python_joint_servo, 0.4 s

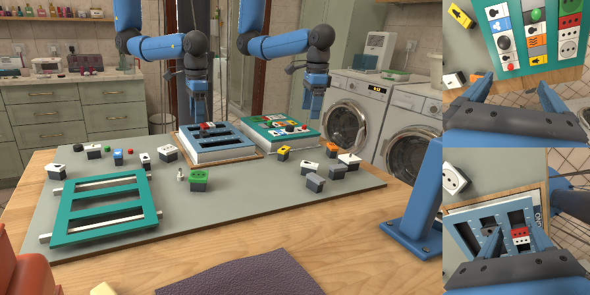R joints -44 -12 110 0 -98 -56, 283 -17 98, 0 0 -100, -98 -18 0, 58. L joints 28 -11 114 0 -103 52, 330 351 123, 0 0 -100, -98 17 0, 94. Torso joints 830. Base. Camera 1164 -70 386, -90 14 -41, 14 99 2
right.servo_j([-0.773, -0.202, 1.918, 0.000, -1.715, -0.981])
right.gripper.move(0.058)
left.servo_j([0.490, -0.194, 1.992, -0.004, -1.800, 0.905])
left.gripper.move(0.094)
torso.move(0.830)
base.move(0.000, 0.000, 0.000)

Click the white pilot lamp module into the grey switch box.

right.servo_j([-0.401, -0.278, 2.012, -0.004, -1.730, -0.975])
left.servo_j([0.492, -0.193, 1.990, -0.003, -1.800, 0.904])
